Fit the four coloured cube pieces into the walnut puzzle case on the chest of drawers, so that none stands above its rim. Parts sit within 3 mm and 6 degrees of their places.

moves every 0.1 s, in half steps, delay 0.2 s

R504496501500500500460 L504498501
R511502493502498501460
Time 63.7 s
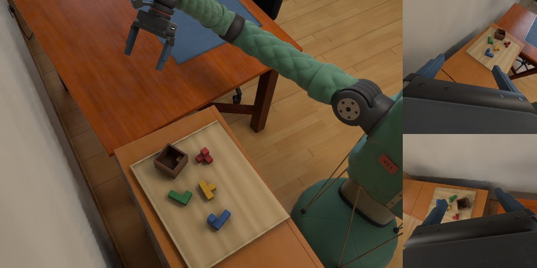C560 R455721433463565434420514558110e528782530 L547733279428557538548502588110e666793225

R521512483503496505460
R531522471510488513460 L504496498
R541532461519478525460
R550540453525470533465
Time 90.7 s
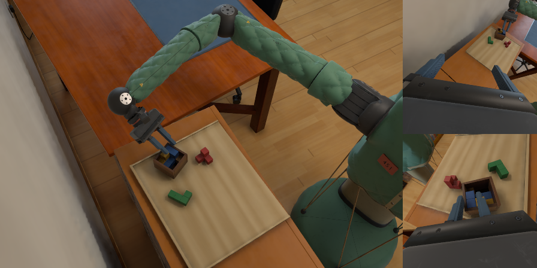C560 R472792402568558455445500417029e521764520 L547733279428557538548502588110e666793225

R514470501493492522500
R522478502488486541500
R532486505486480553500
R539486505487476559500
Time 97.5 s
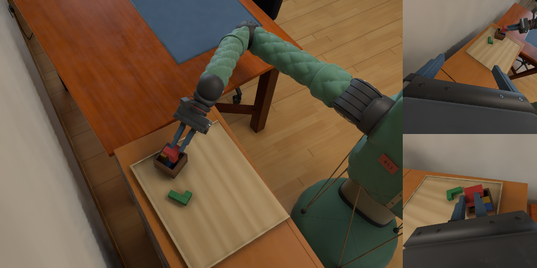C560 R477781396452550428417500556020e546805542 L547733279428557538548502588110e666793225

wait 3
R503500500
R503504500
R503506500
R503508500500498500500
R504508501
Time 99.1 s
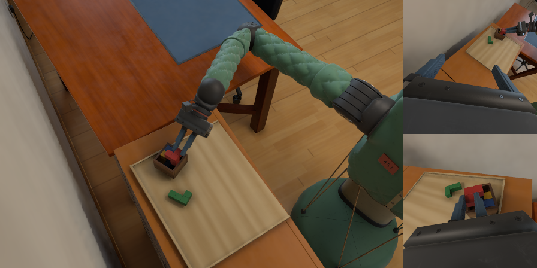C560 R478787396452550428417500555020e548808543 L547733279428557538548502588110e666793225

R502508501
R502508501
R504508501
R506506502
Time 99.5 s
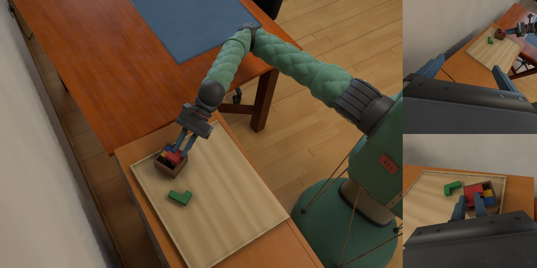C560 R478789396452550428417500555020e548809543 L547733279428557538548502588110e666793225

R505506504
R505502504
hold
hold
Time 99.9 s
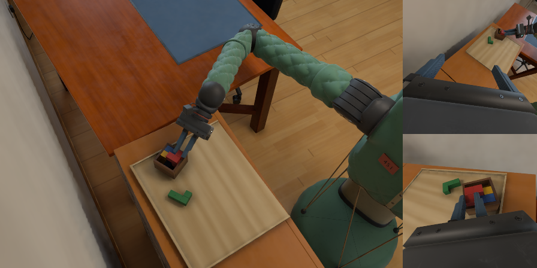C560 R479791396452550428417500555020e550811544 L547733279428557538548502588110e666793225

R503496500502500501515
R503496500502500501509
R503496500500500500500
hold
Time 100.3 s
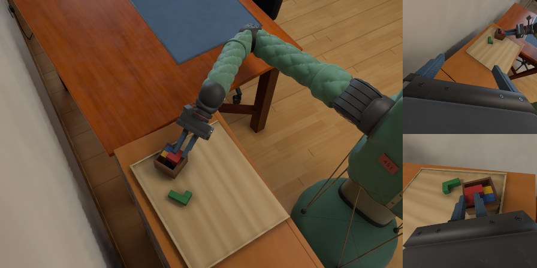C560 R479791396452550428417499555020e550811544 L547733279428557538548502588110e666793225

R503494500
R503482500501502498500
R504468498502506494500
R507468488506518479500
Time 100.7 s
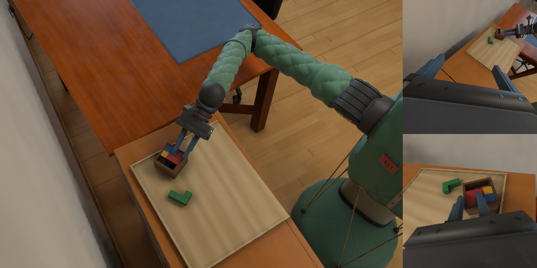C560 R479791396452550428417500555029e550811544 L547733279428557538548502588110e666793225

R510474475510530465500
R515478461512540459500
R517482455512546459500
R518484451512550461500
